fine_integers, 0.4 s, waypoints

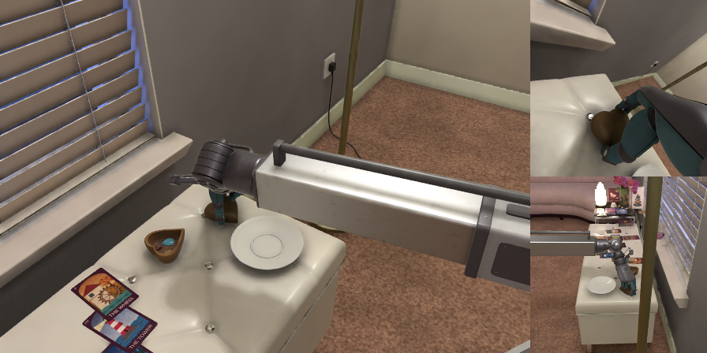R 882 140 16, 0 1 -100, 60 -80 0, 65, tips 15 8 123, 24 87 123, 5 88 123, -8 29 71, -16 31 61. Camera 294 622 700, 54 -57 -62, -73 -69 -1
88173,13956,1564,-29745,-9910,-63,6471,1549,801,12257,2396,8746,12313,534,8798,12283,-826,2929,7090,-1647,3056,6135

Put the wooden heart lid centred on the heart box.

88162,13902,2759,-29766,-9915,-63,4998,1634,4184,11507,2219,6936,12314,613,6955,11986,-819,2817,6476,-1655,3071,5808
